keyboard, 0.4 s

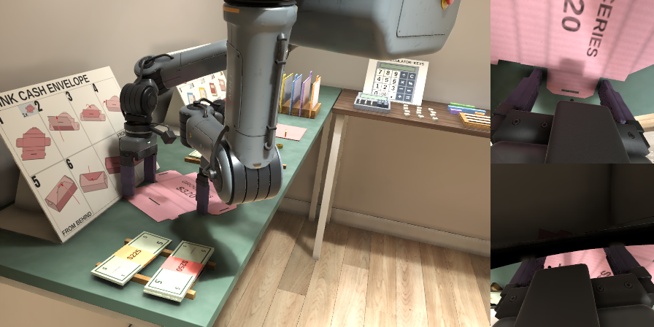R -218 471 995, 3 100 -9, 29 8 95, 94. L -19 477 940, 0 100 0, 71 0 71, 94. Base. Camera 489, 3 37 93, 100 -9 0

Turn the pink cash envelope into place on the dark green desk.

L> x45
